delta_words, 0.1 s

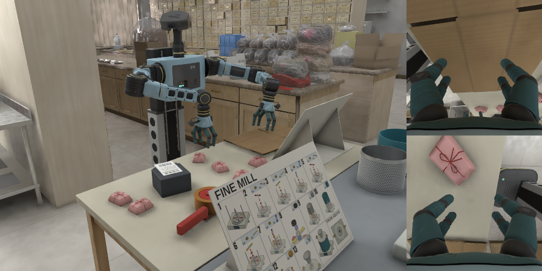R -12 537 1460, 0 100 0, -69 0 72, 70, tips 19 -43 131, 19 43 131, -19 43 131, -19 -43 131. L 302 522 1644, -20 97 -12, 51 0 -86, 92, tips 19 53 131, 19 -55 131, -19 -54 131, -19 55 131. Base. Camera 1396, -1 33 95, 100 3 0

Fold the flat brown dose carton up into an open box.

R right 4 down 3 near 11 tipaway 0 close 1t500500500i500500500m500500500 L right 43 down 5 away 49 tipaway 2 ccw 2 tipright 2 close 17t500492500i500510500m500508500r500492500 B500500500
